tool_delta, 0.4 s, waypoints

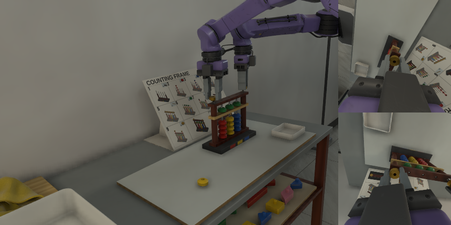R 268 250 1102, 0 100 0, -41 0 -91, 28. L 134 249 976, -1 100 0, -83 0 56, 28. Base. Camera 466, -2 29 96, 100 8 0

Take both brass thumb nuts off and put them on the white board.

R511476484500500520472 L522489485500500520472 B500500500
